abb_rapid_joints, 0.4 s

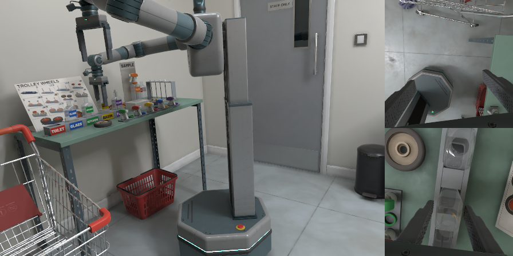R joints 85 28 -94 83 -94 83 3, 682 -159 942, 0 0 -100, 80 -61 0, 58. L joints 111 58 -86 113 -71 105 -57, 510 329 1217, 0 0 -100, 90 -43 0, 128. Torso joints 772. Base. Camera 105 1580 1222, 2 -96 -26, -100 0 -8
T_ROB_R: MoveAbsJ [84.8,28.4,-94.5,83.3,-93.8,82.5,2.6], vmax, fine, tool0;
T_ROB_R: g_MoveTo 58.2;
T_ROB_L: MoveAbsJ [111.0,57.9,-86.3,113.2,-71.1,105.0,-57.5], vmax, fine, tool0;
T_ROB_L: g_MoveTo 128.0;
Set_torso [771.5];
Set_base [0.0,0.0,0.0];

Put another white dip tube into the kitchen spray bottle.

T_ROB_R: MoveAbsJ [88.4,29.0,-92.9,84.6,-91.1,86.1,3.0], vmax, fine, tool0;
T_ROB_L: MoveAbsJ [111.0,57.9,-86.3,113.2,-71.1,105.0,-57.4], vmax, fine, tool0;
Set_base [0.0,0.1,0.0];
